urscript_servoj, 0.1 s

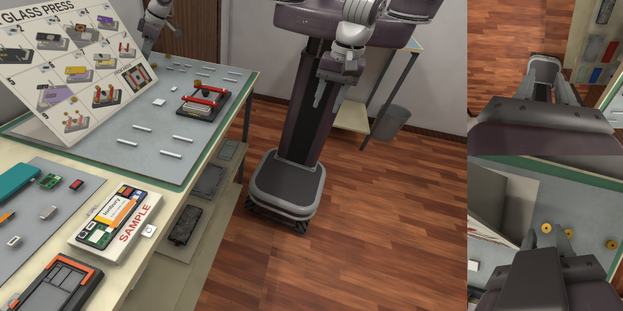R joints 57 38 39 74 -14 3 15, 341 -625 918, 22 -37 -90, -85 -53 1, 39. L joints -21 31 28 97 1 24 -161, 412 53 949, -1 -1 -100, 0 -100 1, 40. Torso joints 796. Base. Camera 1019 48 1253, -68 -28 -68, -43 90 6
servoj([0.9939, 0.6713, 0.6882, 1.2831, -0.2453, 0.0564, 0.2551]) # right
rq_move(149) # right
servoj([-0.3607, 0.5405, 0.4923, 1.6937, 0.0235, 0.4201, -2.8038]) # left
rq_move(147) # left
set_torso([0.796])
set_base([0.000, 0.000, 0.0000])

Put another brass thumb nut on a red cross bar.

servoj([0.9995, 0.6174, 0.8820, 1.1211, -0.3047, 0.0218, 0.3099]) # right
set_base([0.000, 0.000, 0.0002])
